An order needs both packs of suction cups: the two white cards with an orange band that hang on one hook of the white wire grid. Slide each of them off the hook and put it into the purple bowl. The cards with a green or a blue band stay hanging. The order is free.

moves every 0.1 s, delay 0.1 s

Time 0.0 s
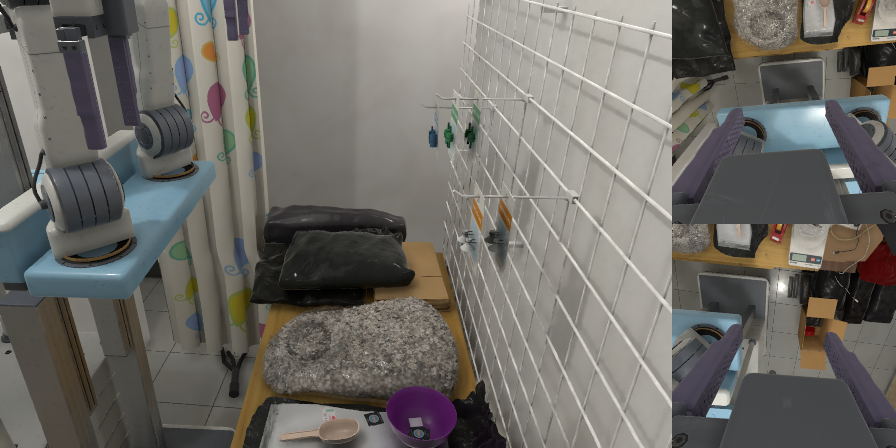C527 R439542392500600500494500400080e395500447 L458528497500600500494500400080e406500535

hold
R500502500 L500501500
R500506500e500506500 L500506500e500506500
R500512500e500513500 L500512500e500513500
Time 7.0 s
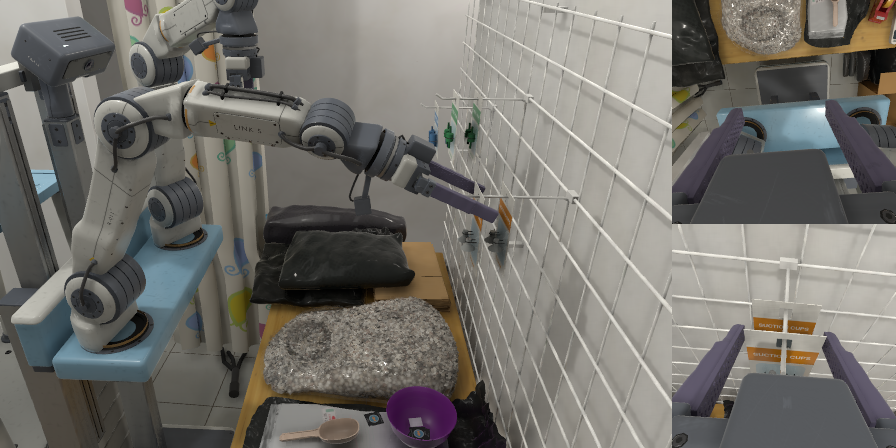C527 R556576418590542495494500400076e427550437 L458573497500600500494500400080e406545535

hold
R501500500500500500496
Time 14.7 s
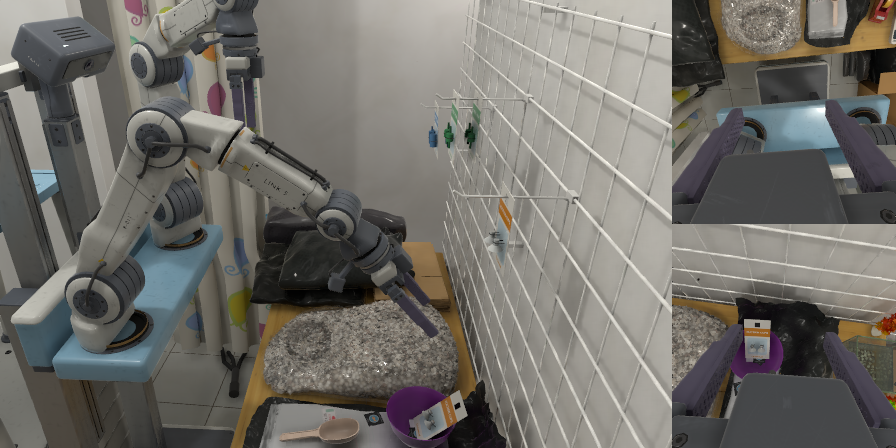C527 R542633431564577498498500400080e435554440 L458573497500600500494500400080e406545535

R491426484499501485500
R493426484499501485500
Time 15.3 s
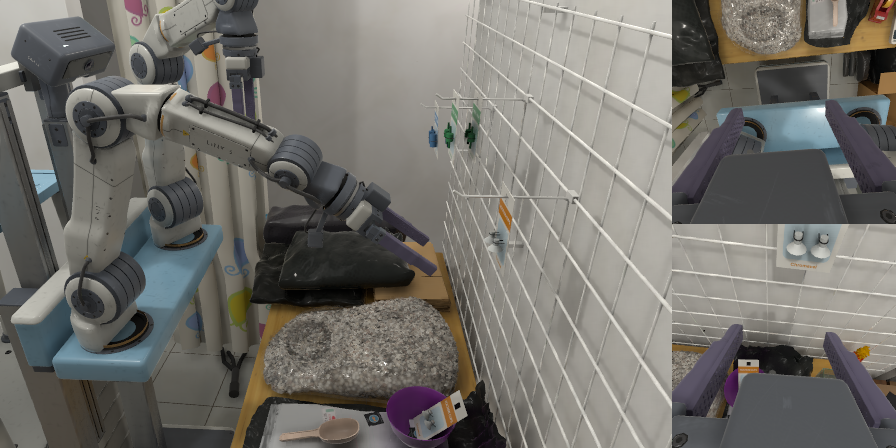C527 R538597423582557496496500400080e415547440 L458573497500600500494500400080e406545535

R502443490499501487500
R502459492499501491500
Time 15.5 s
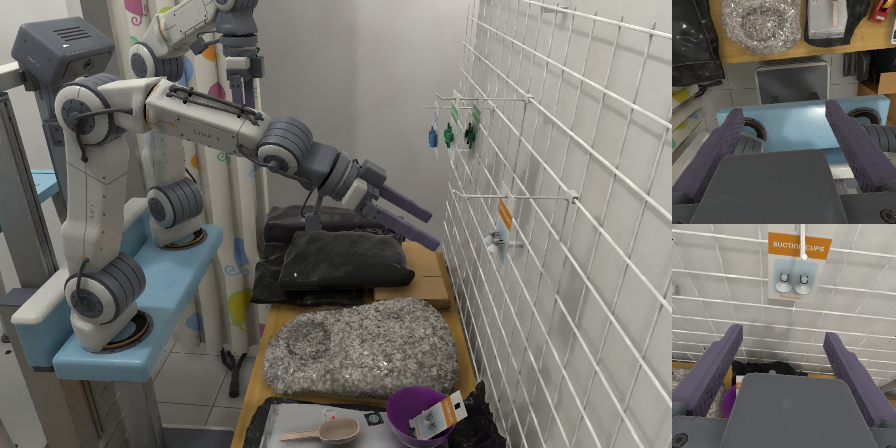C527 R538586421586550496495500400080e412546441 L458573497500600500494500400080e406545535

R501476495500501494500
hold
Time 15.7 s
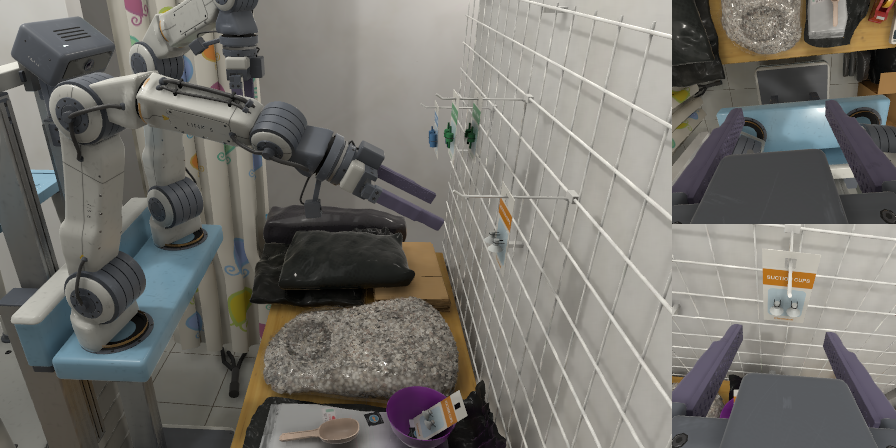C527 R538578419589545495494500400080e410546441 L458573497500600500494500400080e406545535

hold
R500499500
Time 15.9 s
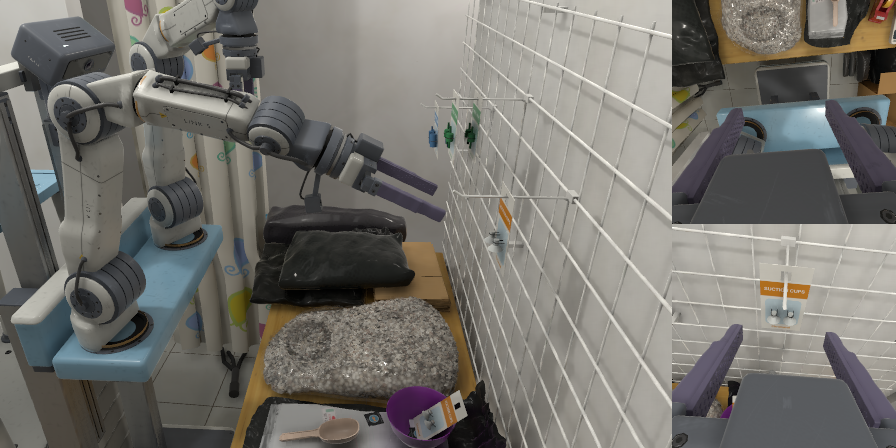C527 R539575418590543494494500400080e410546441 L458573497500600500494500400080e406545535

hold
hold
R508500500
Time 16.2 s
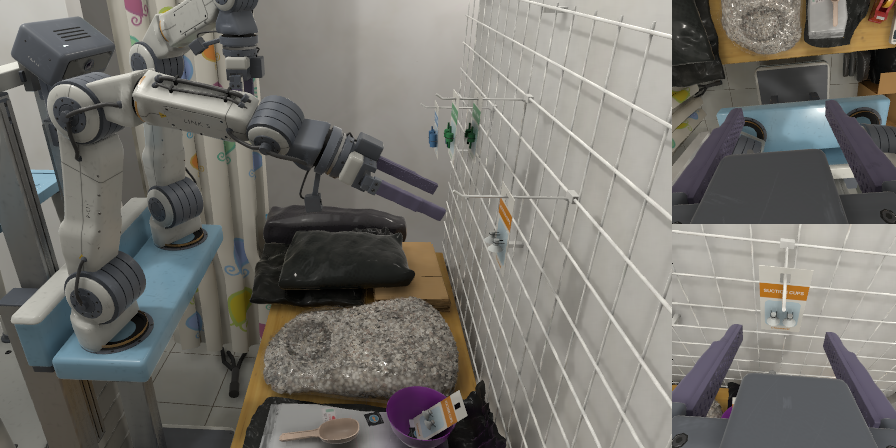C527 R539575418590542494494500400080e410546441 L458573497500600500494500400080e406545535

R518501500
R535502499
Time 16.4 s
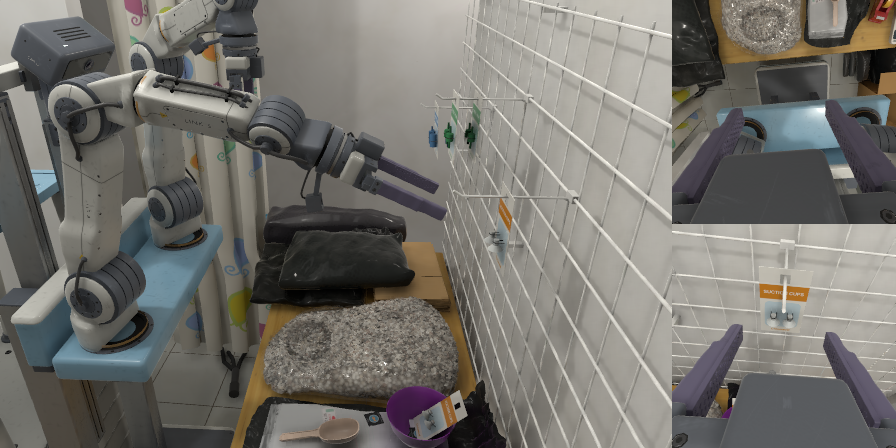C527 R540575418590542494494500400080e410546441 L458572497500600500494500400080e406545535

R549501499500499500500
R556502498
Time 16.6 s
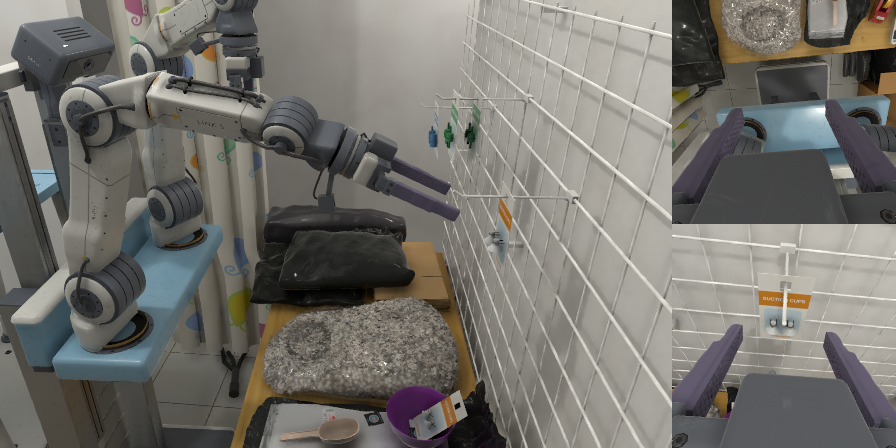C527 R545575418590542494494500400080e414547440 L458573497500600500494500400080e406545535

R555502497
R545502498
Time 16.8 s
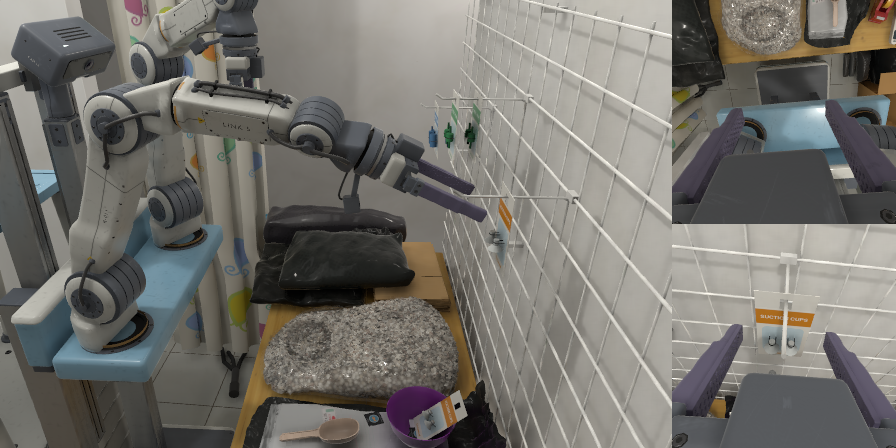C527 R555576418590543495494500400080e423549438 L458573497500600500494500400080e406545535

R534500499
R521500499
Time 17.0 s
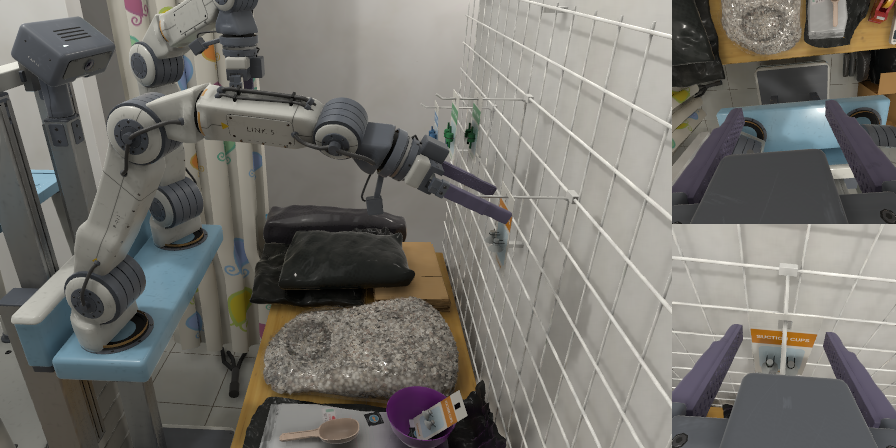C527 R562576418590543495494500400080e431552437 L458573497500600500494500400080e406545535

R511499499
R505500499
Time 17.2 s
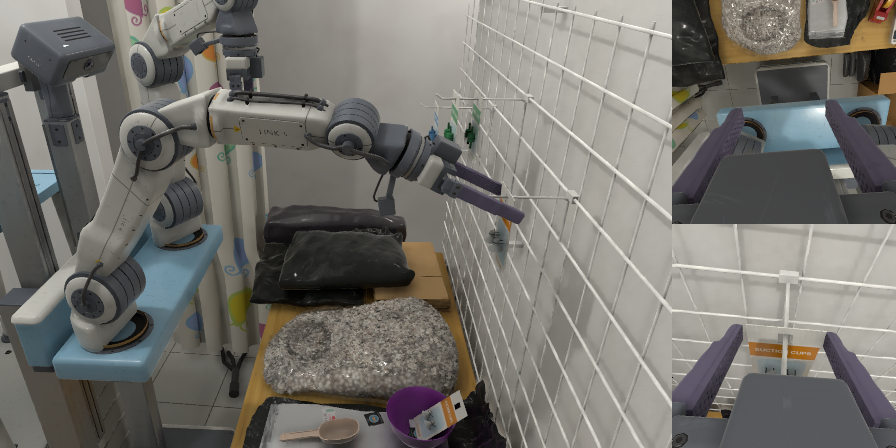C527 R565576417590543495494500400080e436554436 L458573497500600500494500400080e406545535

R502500500
hold
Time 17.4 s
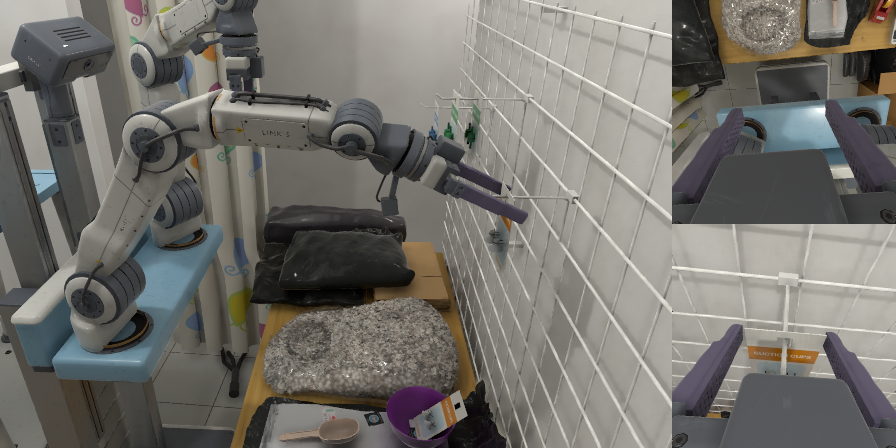C527 R566576417590543495494500400080e437555436 L458573497500600500494500400080e406545535

R500500500499500500496
hold
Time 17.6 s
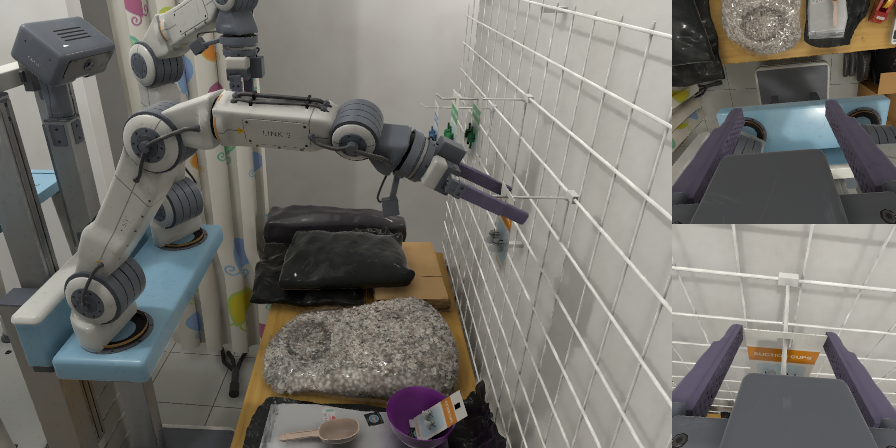C527 R566576417590542495494500400080e437555436 L458573497500600500494500400080e406545535

R500500500500500500496
hold
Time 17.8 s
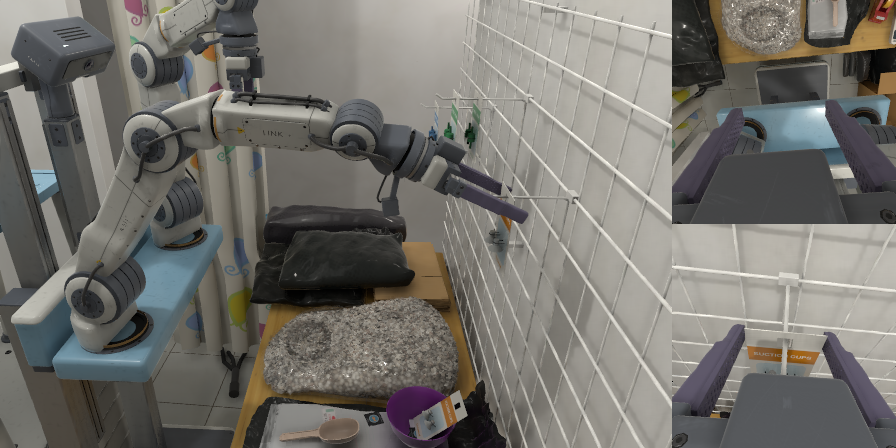C527 R566576417590542495494500400073e437555436 L458573497500600500494500400080e406545535

R500499500500500500496
hold
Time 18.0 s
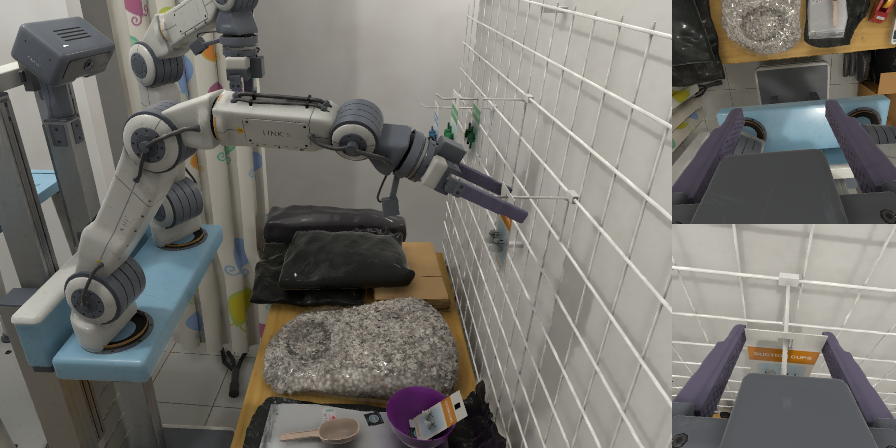C527 R566576417590542495494500400070e437555436 L458573497500600500494500400080e406545535

R500500500500500500496
hold
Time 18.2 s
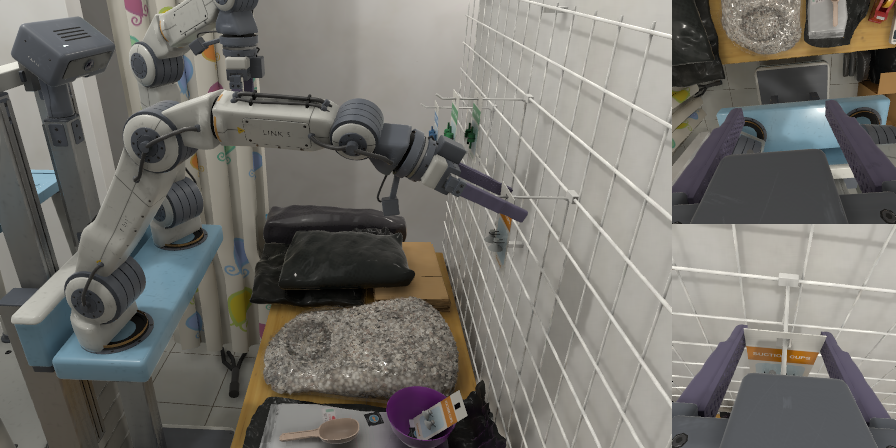C527 R566576417590542495494500400069e437555436 L458573497500600500494500400080e406545535

hold
R500500500500500500506
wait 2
R495498500
R489496501
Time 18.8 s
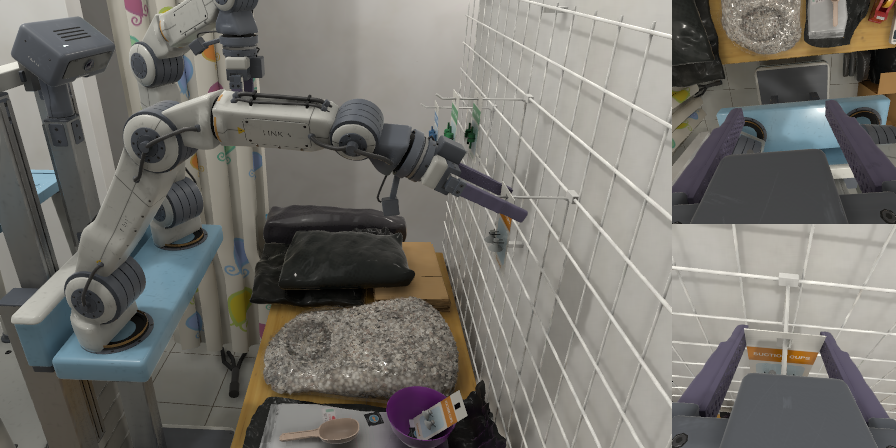C527 R566576417590542495494500400069e437555436 L458573497500600500494500400080e406545535

R478495501
R470496502
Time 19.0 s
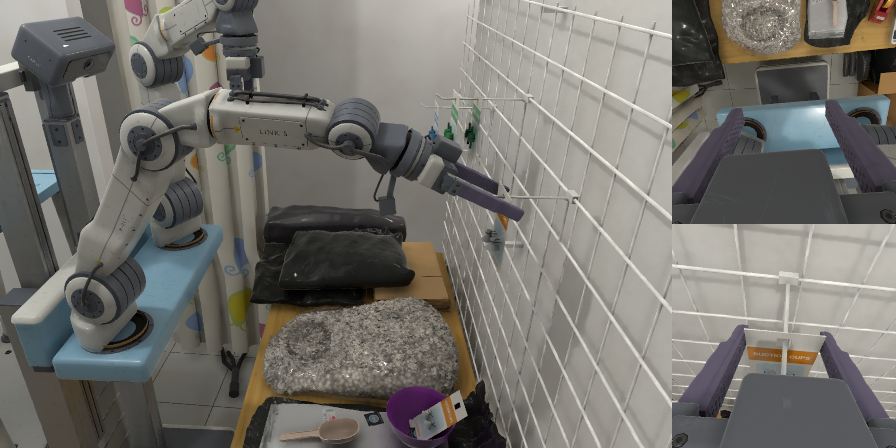C527 R564575418590542495495500400069e436555436 L458573497500600500494500400080e406545535

R464498502
R463498503
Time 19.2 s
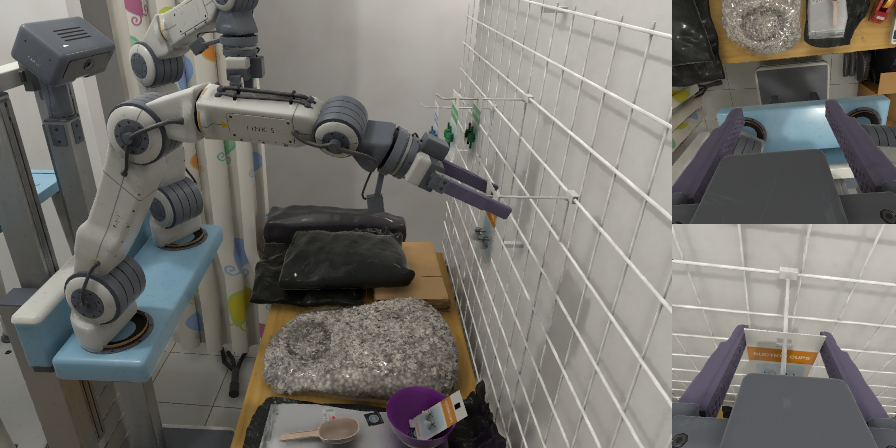C527 R559575418591542495494500400069e431552437 L458573497500600500494500400080e406545535

R466496502
R470493502
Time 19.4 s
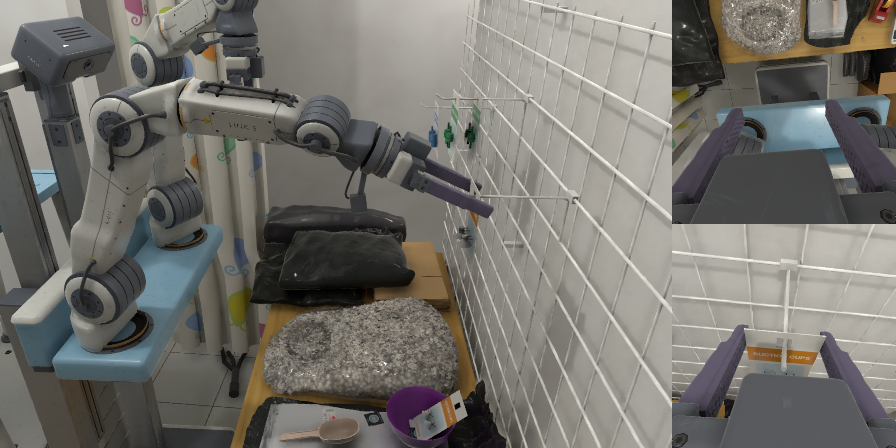C527 R553574418591542495494500400069e425550438 L458573497500600500494500400080e406545535

R468492502
R464494503500500501500
